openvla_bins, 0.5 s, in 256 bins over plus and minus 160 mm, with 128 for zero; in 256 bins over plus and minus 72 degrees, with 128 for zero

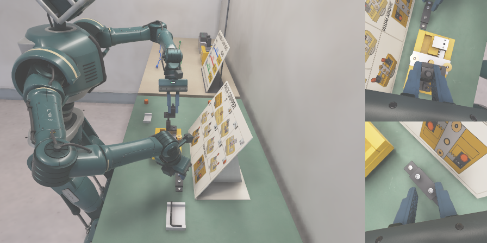R -15 185 943, 16 58 80, 86 31 -40, 30. L -37 -44 1046, 0 100 7, -100 1 -7, 17. Base. Camera 705, 5 -85 -53

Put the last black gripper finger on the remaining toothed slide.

128 128 128 128 128 128 69 115 199 100 127 133 130 0 128 128 128
